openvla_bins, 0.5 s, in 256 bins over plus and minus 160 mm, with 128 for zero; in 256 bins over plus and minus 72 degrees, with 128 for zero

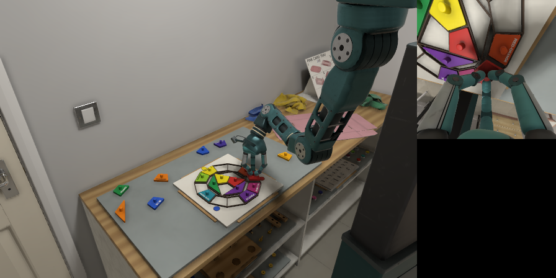R 182 130 1174, 2 91 40, 89 -20 40, 7, tips 0 -12 152, 10 6 152, -11 6 152. Base. Camera 785, -4 -86 -51

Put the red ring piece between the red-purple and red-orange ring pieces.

128 131 130 128 129 127 0 128 128 128 128 128 128 128 128 128 128 128 128
